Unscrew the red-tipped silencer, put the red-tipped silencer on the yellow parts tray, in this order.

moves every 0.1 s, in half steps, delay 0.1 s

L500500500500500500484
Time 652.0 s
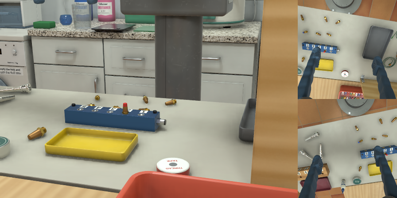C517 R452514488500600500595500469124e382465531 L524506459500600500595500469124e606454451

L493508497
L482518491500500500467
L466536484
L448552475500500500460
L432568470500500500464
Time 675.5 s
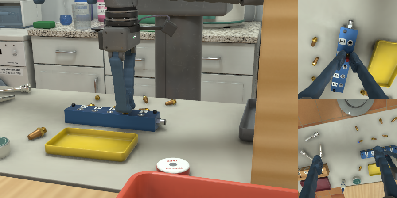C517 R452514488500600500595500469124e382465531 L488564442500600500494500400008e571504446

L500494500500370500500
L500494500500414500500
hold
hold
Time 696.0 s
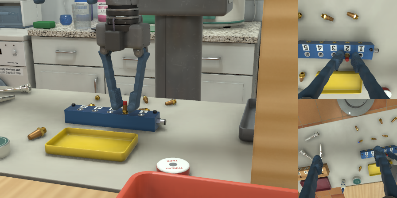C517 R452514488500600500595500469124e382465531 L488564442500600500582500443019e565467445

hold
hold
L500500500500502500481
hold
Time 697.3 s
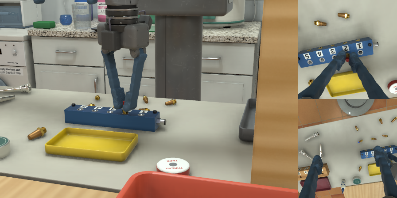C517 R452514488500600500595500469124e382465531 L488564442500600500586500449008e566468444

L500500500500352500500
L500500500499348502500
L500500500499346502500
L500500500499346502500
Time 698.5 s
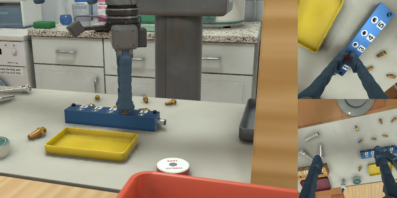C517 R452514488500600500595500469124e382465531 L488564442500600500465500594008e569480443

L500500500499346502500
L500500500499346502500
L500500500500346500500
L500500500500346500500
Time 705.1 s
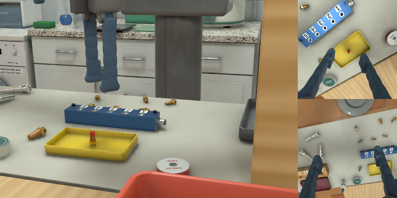C517 R452514488500600500595500469124e382465531 L481541424500600499547500412061e561489445

L517474519503500499540
L507488508501500498540
L503496504501500498529
hold
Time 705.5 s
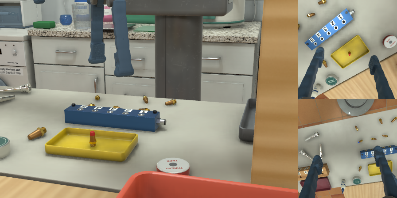C517 R452514488500600500595500469124e382465531 L483539425500600500547500412123e563487444

hold
L500502500
hold
hold
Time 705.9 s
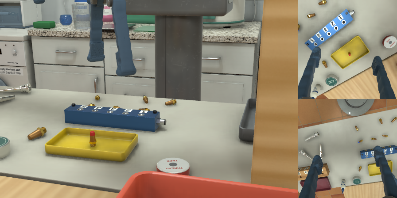C517 R452514488500600500595500469124e382465531 L483539426500600500547500412124e563487444

hold
hold
hold
hold
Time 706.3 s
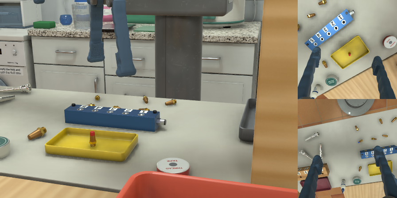C517 R452514488500600500595500469124e382465531 L483539426500600500547500412124e563487444

done
